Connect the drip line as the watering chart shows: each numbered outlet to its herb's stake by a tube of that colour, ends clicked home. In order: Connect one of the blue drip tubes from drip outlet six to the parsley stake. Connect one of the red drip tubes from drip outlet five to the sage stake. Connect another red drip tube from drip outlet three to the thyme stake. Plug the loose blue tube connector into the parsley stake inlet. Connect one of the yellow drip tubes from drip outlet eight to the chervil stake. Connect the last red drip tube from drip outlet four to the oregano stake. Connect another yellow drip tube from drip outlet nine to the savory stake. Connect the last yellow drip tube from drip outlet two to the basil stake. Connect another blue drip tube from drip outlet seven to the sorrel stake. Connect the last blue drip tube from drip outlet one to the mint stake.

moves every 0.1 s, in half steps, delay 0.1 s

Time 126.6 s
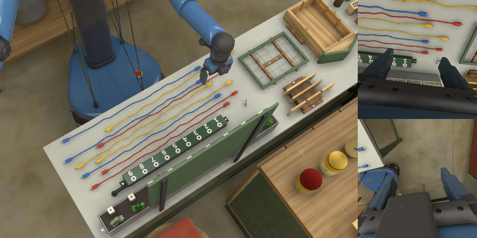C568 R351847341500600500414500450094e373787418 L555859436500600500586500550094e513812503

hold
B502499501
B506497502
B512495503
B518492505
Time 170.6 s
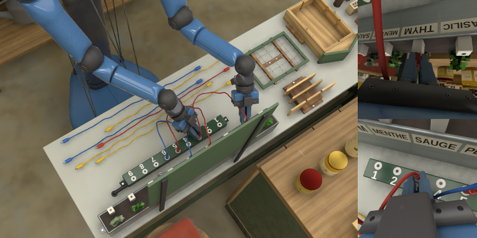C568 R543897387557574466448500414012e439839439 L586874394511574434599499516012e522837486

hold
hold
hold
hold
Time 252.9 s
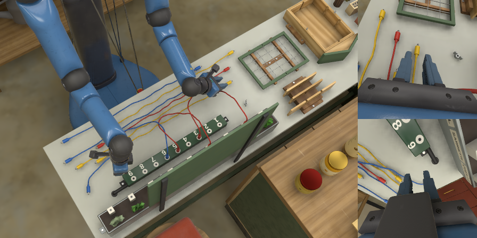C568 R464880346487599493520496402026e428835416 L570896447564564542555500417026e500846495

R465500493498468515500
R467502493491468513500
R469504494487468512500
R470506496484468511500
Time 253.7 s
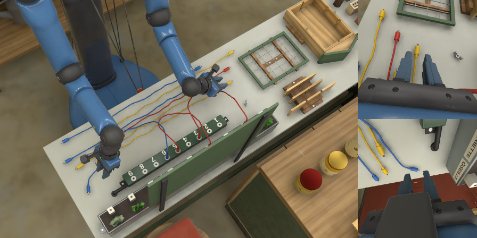C568 R450882343478592468565490425026e420842426 L570896447564564542555500417026e500846495

R479512498484468509500
R479514498484468509500
R479514500484468511500
R479514500484468511500
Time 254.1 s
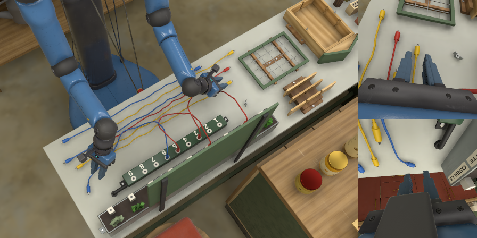C568 R445885343481586452583488445026e414846436 L570896447564564542555500417026e500846495

R479516500486468508500
R479518500486468508500
R482518501484468509500
R484516501484468509500
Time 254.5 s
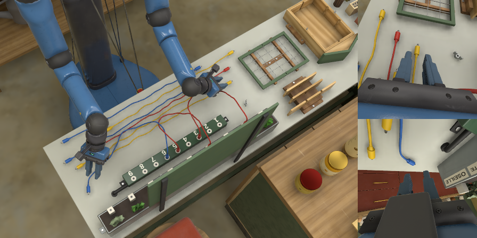C568 R441889343489579439594490469026e407848445 L570896447564564542555500417026e500846495

R482516501484468509500
R482518501484468509500
R482518501484468509500
R482516501484470509500
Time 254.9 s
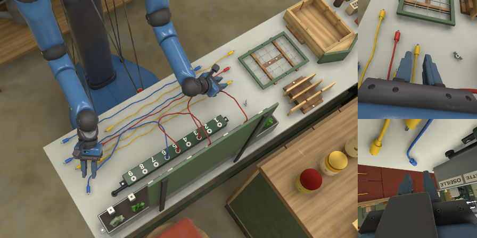C568 R437893343500570429600494494026e401849455 L570896447564564542555500417026e500846495

R482516503486472508500
R490510503491482505500
R496502501
hold
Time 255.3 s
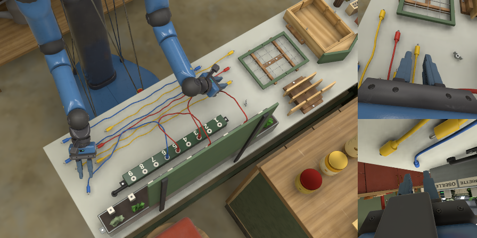C568 R434896343509564424599499512026e398849461 L570895448564564542555500417026e500846495

hold
R505508474
R507518450
R505530453
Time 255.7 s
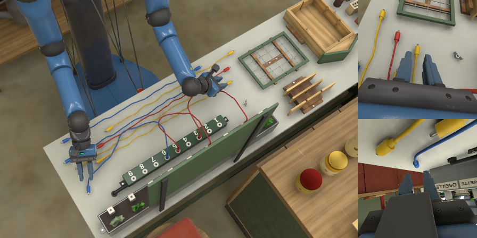C568 R435897339509564424599499511026e399849459 L570895448564564542555500417026e500846495

R505540465502500501500
R503534480
R501522496
R499510504
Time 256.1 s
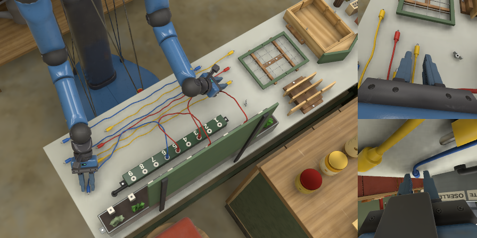C568 R435905332509565424599500511026e403849450 L570896447564564542555500417026e500846495

hold
R500502500
hold
R500502500500500500474
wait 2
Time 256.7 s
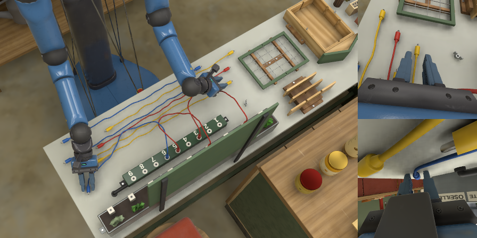C568 R435905333509564424599500511026e403849450 L570896448564564542555500417026e500846495

hold
hold
hold
hold
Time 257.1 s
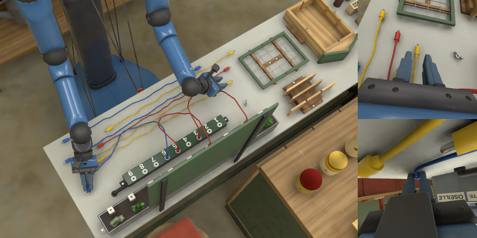C568 R435905333509564424599500512013e403849451 L570896448564564542555500417026e500846495

hold
hold
hold
R498486501505502490500
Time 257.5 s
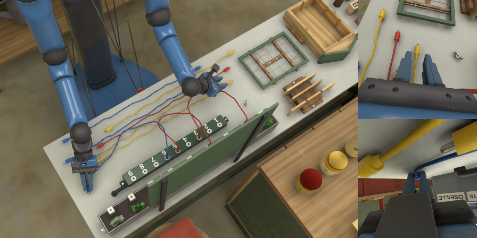C568 R435905333509564424599500512013e403849450 L570896448564564542555500417026e500846495

R499470502511502480500
R496458509513500473500
R497456520514500469500
R498458528515502466500
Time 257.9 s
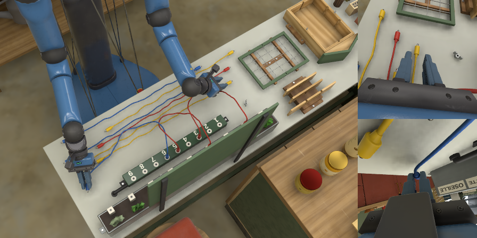C568 R435898335519568429598483510013e402849452 L570896447564564542555500417026e500846495

R495462535516504468500
R494462537516504468500
R496464537518504468500
R499466534518506470500
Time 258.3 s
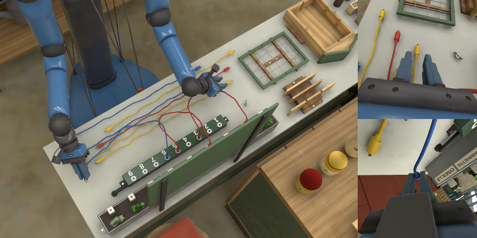C568 R434890342535570437591458503013e400849458 L570896447564564542555500417026e500846495

R503468532518508470500
R510472528516508470500
R519474524516508470500
R526478519518508470500
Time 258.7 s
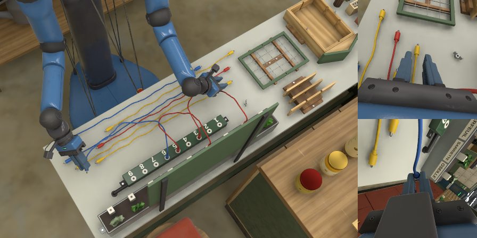C568 R435883349547568444578439491013e400849461 L570896447564564542555500417026e500846495

R532480516518510470500
R535482515518510470500
R538482516519512472500
R539482514517512472500
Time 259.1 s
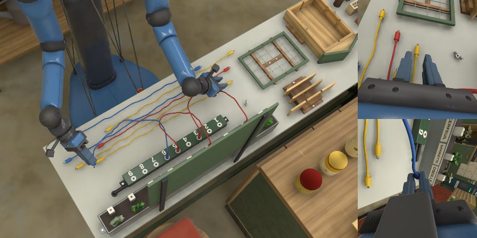C568 R443879353558563449561425476013e400849462 L570896447564564542555500417026e500846495

R541482513517512472500
R542482515519514474500
R544480516519516474500
R544480516519516474500
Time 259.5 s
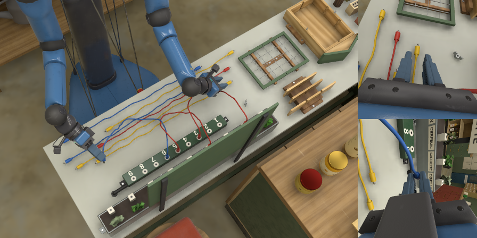C568 R452875356566558451541419459013e399849463 L570896447564564542555500417026e500846495

R544480516520516476500
R546478516520516476500
R549478517520518476500
R549478519521520477500
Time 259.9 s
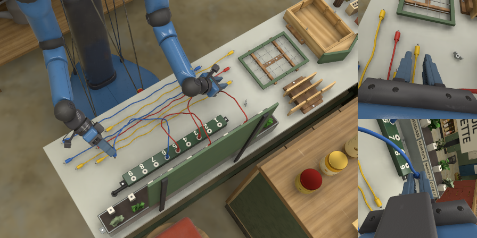C568 R462870360570552451519421442013e398849464 L570896447564564542555500417026e500846495

R551478519521518479500
R554476520524518481500
R556474519524520481500
R556474521524522481500
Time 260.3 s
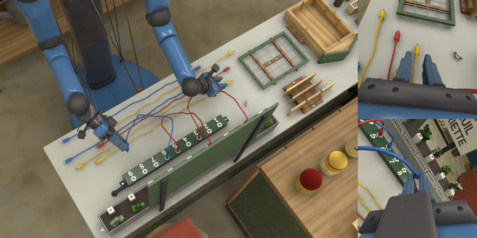C568 R474865364570550449497431428013e397848464 L570896447564564542555500417026e500846495

R558472521524522483500
R560472522525522487500
R565470523526522488500
R568470520528522488500
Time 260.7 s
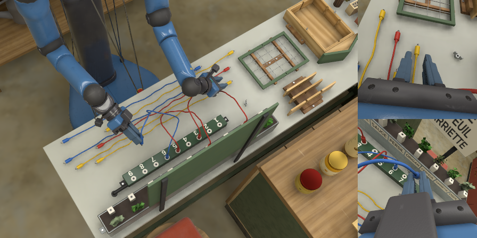C568 R488859369567552446477446419013e398849460 L570895447564564542555500417026e500846495

R570472518528520490500
R572476511529520492500
R575478501529520494500
R580486489532516497500
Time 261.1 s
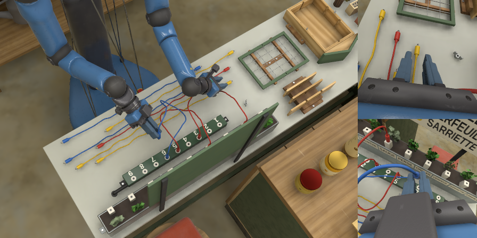C568 R504853372562558448460467415013e407848451 L570895447564564542555500417026e500846495

R581492477533514499500
R576500461531512499500
R572510452529510500500
R560522454525506501500
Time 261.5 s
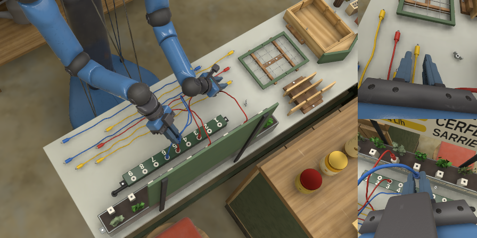C568 R521852365557570457450488414013e426843437 L570896447564564542555500417026e500846495

R547534462521502502500
R530546475513502502500
R515554487506500500500
R507554496504500499500
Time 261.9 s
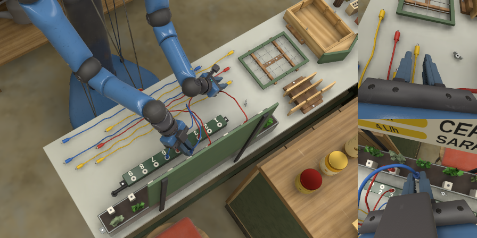C568 R531861358555576465448499415013e438836427 L570896447564564542555500417026e500846495

R503544497
R499524498502500499500
hold
hold
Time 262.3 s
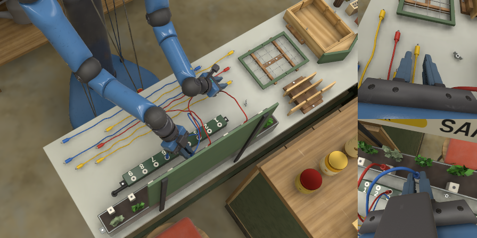C568 R532869357555576467448501415013e438836426 L570896447564564542555500417026e500846495

hold
hold
hold
R501498502
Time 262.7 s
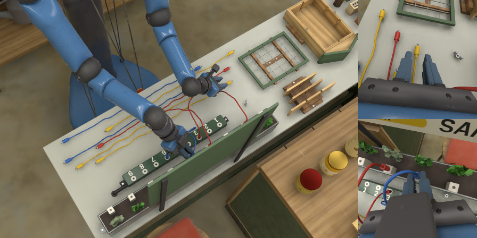C568 R532869357555576467448501415013e437836426 L570896447564564542555500417026e500846495

hold
hold
hold
hold
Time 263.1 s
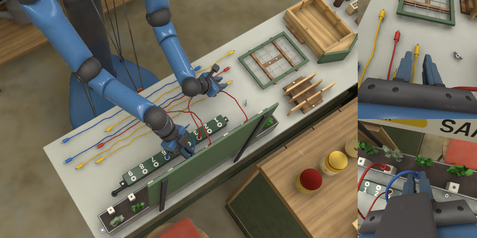C568 R532869357555576467448501415013e438836426 L570896447564564542555500417026e500846495

hold
hold
hold
hold
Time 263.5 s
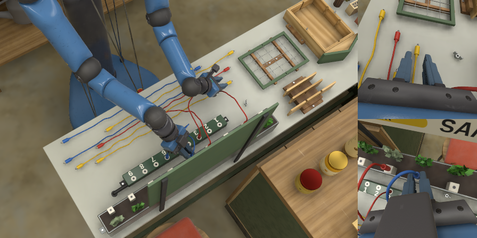C568 R532869357555576467448501415013e438836426 L570896447564564542555500417026e500846495

hold
hold
R498508501
R498514499
R499516498
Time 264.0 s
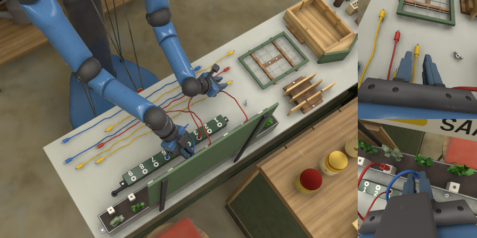C568 R531870357555577467448501415013e437836427 L570896447564564542555500417026e500846495

R500514500
R498514501
R498520501
R498524501
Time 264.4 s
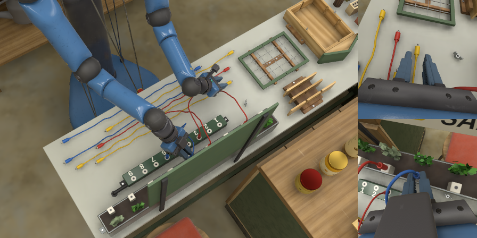C568 R532872357556576467448501415013e437836427 L570895448564564542555500417026e500846495

R498528501
R498532501
R500536500
R498530501
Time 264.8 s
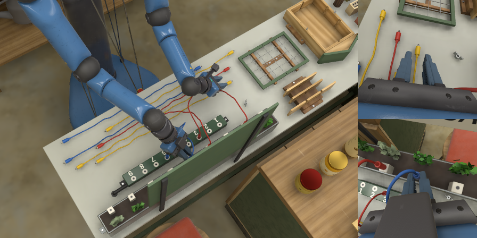C568 R532874357557575466448500415013e437836427 L570895448564564542555500417026e500846495

hold
hold
hold
R498518501
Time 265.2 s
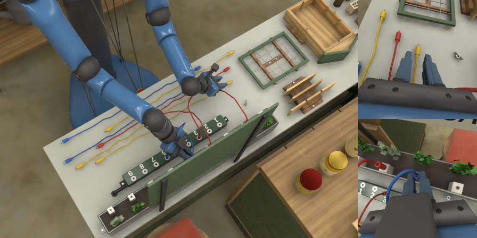C568 R532874357557574465448500415013e436836427 L570895448564564542555500417026e500846495

R498508501
R500502500
R500498500501500504514
R498496501
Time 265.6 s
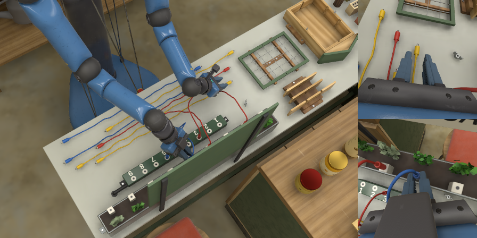C568 R532874357556576467448501415013e437836427 L570896447564564542555500417026e500846495

hold
hold
R499498502
R484482511499498502500
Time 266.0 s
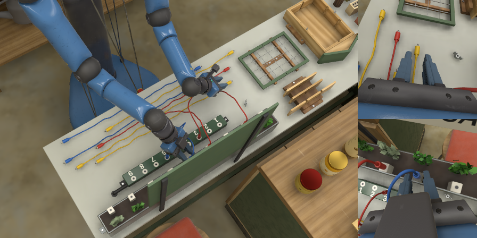C568 R531873357555576466448500415027e437836427 L570895447564564542555500417026e500846495

R464466521496494507500
R445456532493488512500
R432456540490484517500
R427466542488482522500
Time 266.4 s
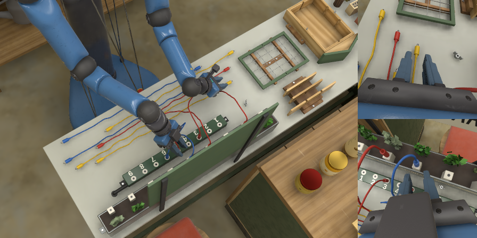C568 R522866363552579467454493411027e433839430 L570896447564564542555500417026e500846495

R429478541487480527500
R430486539487480529500
R433490534487480529500
R434494525490480530500
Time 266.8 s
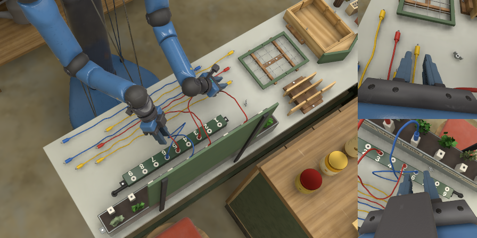C568 R506861371541584466470477407027e425843436 L570896447564564542555500417026e500846495

R436500516492480529500
R438506509492480531500
R439510505492480531500
R442512500492482531500
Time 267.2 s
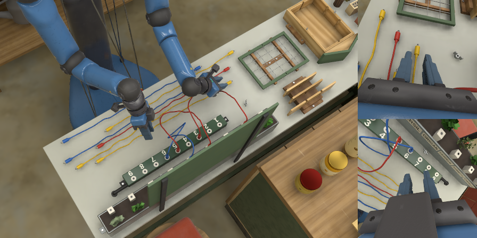C568 R492861375527590465492466406027e421845440 L570895447564564542555500417026e500846495

R443516498493484533500
R444518493495484533500
R445520491495484533500
R445520489495486533500
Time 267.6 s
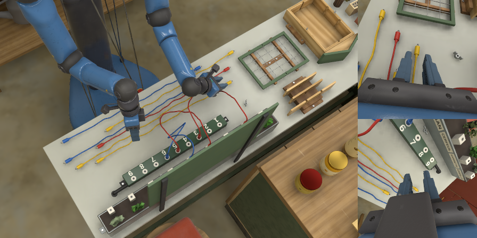C568 R480865374509592463513462409027e419846441 L570896447564564542555500417026e500846495

R445520489497486534500
R447522488497486534500
R447522488497488534500
R447520488498490536500
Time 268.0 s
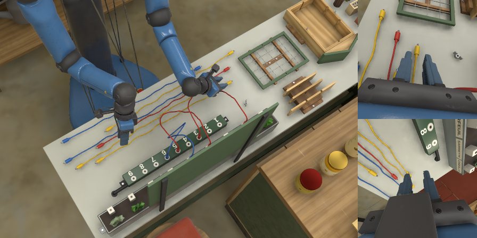C568 R467870371490591460533465412027e417846442 L570896447564564542555500417026e500846495

R447520490500490535500
R452524491500492535500
R456528492500492535500
R463534494500494535500
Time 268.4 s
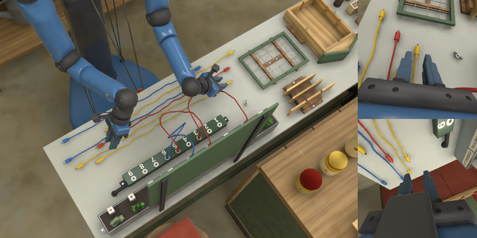C568 R456875369468585458547476415027e416847443 L570896447564564542555500417026e500846495

R470542496500496535500
R483554499500496535500
R496562501500496535500
R503562503501498531500
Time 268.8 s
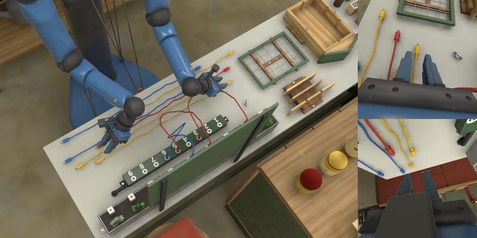C568 R451886368447573457555491417027e418846443 L570895447564564542555500417026e500846495

R505554505501498525500
R505530503500498515500
hold
hold
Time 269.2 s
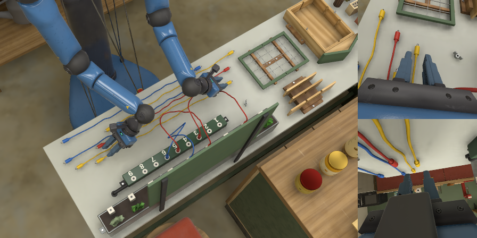C568 R452895368437564456557500418027e424844440 L570896447564564542555500417026e500846495

hold
R487506491 L511504509
R473516479 L525510516
R466524474 L533520522
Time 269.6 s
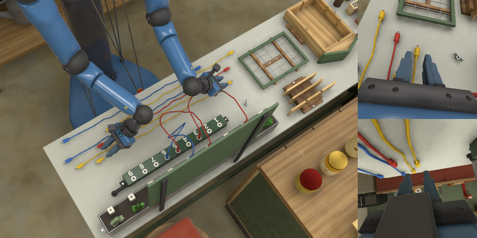C568 R450896367437564457557500418027e424844439 L572896449564564542555500417026e500846495

R468528476500498500500 L535526521
R479530483 L523530514
R490530493 L508530506
R498522499 L501524502
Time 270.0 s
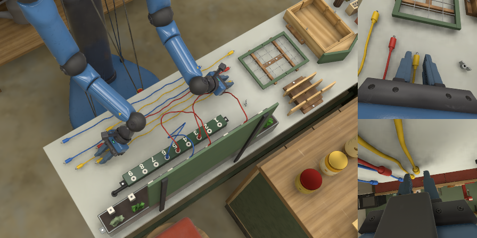C568 R444903363437564456557500418027e422845438 L578902452564564542555500417026e502846495

R500514500 L500514500
R501508502 L500506500
hold
hold
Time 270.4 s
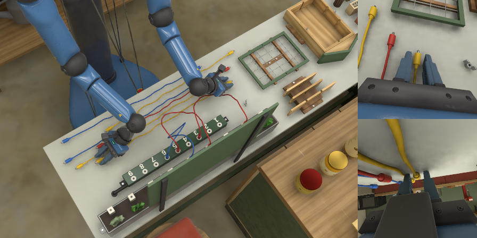C568 R444905362437564456557500418027e422844438 L578905453564564542555500417026e502845495

R500504500500500500474 L500502500500500500475
hold
hold
R500504500501500498500
hold
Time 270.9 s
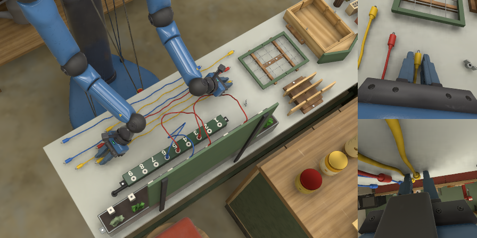C568 R444905363437564456557500418017e423844438 L578905453564564542555500417014e502846495

hold
hold
hold
R499484502495496491500 L500482500491504498500
R494466508493492481500 L496464507481508499500
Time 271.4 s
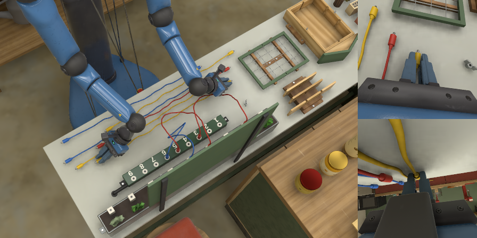C568 R444905363438565456558499418012e422844438 L578905453564565542555499416012e502845495

R479464529488492474500 L480462531473510499500
R465472554487490470500 L465470552466510499500
R457478567487490468500 L456480563465510500500
R457480567486490466500 L453484561465508500500
